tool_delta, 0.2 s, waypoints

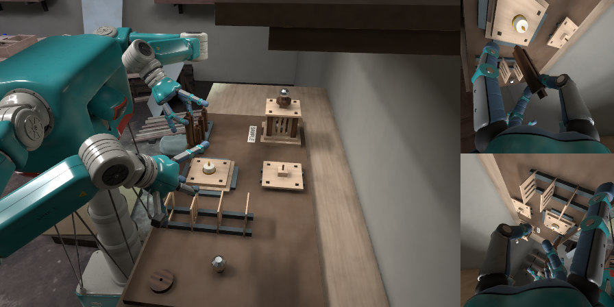R -97 444 494, 48 71 52, -74 0 68, 28, tips 0 -21 123, 94 0 110, 0 20 123, -94 0 110. L -125 432 759, 60 74 -30, 43 2 90, 13, tips 0 11 123, 76 0 122, 0 -15 123, -84 0 118. Camera 671, -1 59 81, 100 1 0

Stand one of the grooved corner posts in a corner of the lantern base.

R499500500500500500501t500499500i502500498m500500500r498500498 L510473526488500487487t500488493i500500500m500518491r500500500
